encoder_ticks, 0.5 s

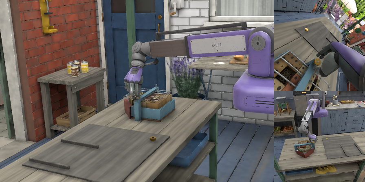R joints 20 82 197 33 -96 -115, 661 -116 128, 2 -1 -100, -8 100 -1, 33, tips 15 23 122, 24 71 123, 7 71 123, -8 31 78, -18 32 70. Torso joints 710. Base. Camera -116 1520 674, 41 -87 -28, -91 -42 -5
2270,2976,197,2427,951,736,33,15,23,122,24,71,123,7,71,123,-8,31,78,-18,32,70,710,0,0,2048

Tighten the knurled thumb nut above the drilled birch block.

2222,2979,249,2287,766,405,33,15,23,122,24,71,123,7,71,123,-8,31,77,-18,33,70,710,0,0,2048
